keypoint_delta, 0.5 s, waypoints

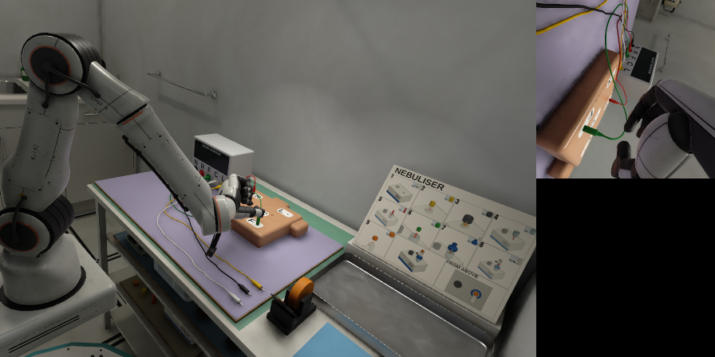R 41 478 879, 75 31 58, -61 -3 80, 7, tips 24 46 154, 25 87 156, 9 62 105, -14 57 94, -31 55 84. Base. Camera 1424, 7 39 92, 99 -16 0

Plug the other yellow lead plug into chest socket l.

R537482444446565516440577494t501500500i500499501m500500500r500500500l501500500 B500500500
